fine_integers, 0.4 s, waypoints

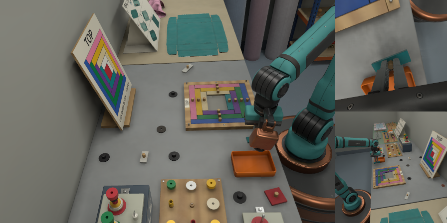R 392 258 56, 0 0 -100, -100 9 0, 10. Camera 638 907 767, 7 -74 -67, -100 -3 -6
39154,25799,5584,-21166,23208,-5,1042

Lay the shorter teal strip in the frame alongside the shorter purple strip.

48111,10750,8282,-20448,23877,-14,20
